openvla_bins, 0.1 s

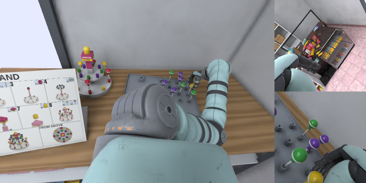R 307 -36 758, -9 71 69, -11 -70 71, 22, tips 12 20 104, 20 54 106, 5 56 105. L -413 288 -193, -9 72 69, 99 13 0, 81, tips 13 10 103, 18 -89 104, 3 -90 105. Base. Head -85 44. Camera 564, 8 -72 -69

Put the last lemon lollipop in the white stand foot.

128 128 128 128 128 128 20 129 129 128 128 128 128 128 128 128 128 128 128 128 128 128 255 128 128 128 128 128 128 128 128 128 128 128 128 128 128
